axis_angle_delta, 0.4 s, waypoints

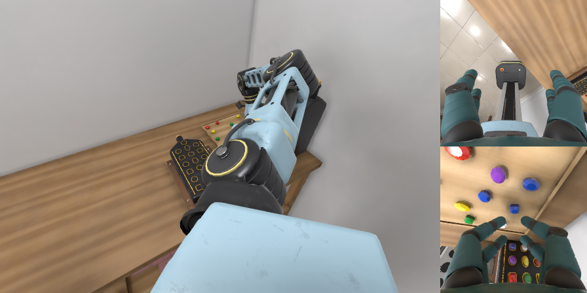R 43 -717 51, -32 20 -93, -52 -85 0, 23, tips 18 -20 131, 19 19 131, -19 19 131, -19 -19 131. L 445 -37 348, 0 0 -100, 0 -100 0, 112, tips 19 66 131, 19 -66 131, -19 -66 131, -19 66 131. Base. Head -77 44. Camera 70 -83 564, 15 -70 -70, -98 -22 0

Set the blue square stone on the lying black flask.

right position: 0.2 -0.5 -2.3; rotation: -0.06 0.26 -0.96 0.5; gripper: 2.3; thumb: 0.0 0.1 0.0; index: 0.0 0.0 0.0; middle: 0.0 0.0 0.0; ring: 0.0 0.0 0.0
left position: 0.0 0.0 0.0
base: 0.0 0.0 0.0
head: 0.1 0.0
